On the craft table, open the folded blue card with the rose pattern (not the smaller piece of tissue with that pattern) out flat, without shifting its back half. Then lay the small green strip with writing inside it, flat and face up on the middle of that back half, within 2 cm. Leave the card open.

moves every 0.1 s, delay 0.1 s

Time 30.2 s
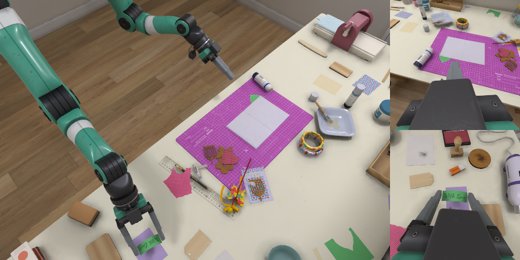C557 R463705289532577445413500450067e403649367 L529692434568557455453487413000e432664486

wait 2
B500501500
B501502500
B501503500
B501504500
B501505500
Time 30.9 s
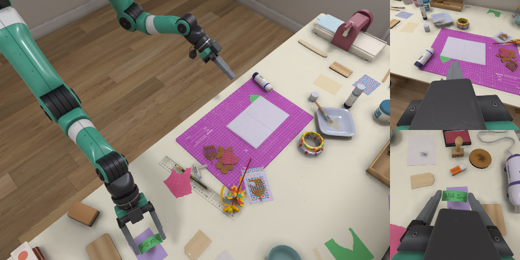C557 R464705289532577445413500450067e404649368 L530692434568557455453487413000e433664487

B502506500
B502507500
B503508500
B503509500
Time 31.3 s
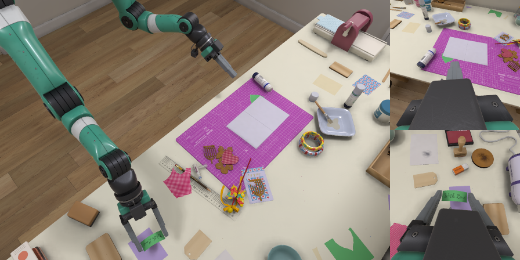C557 R466705292532577445413500450067e405649370 L532692436568557455453487413000e434664489

B503510500
B503510500
B503510500
B503510500
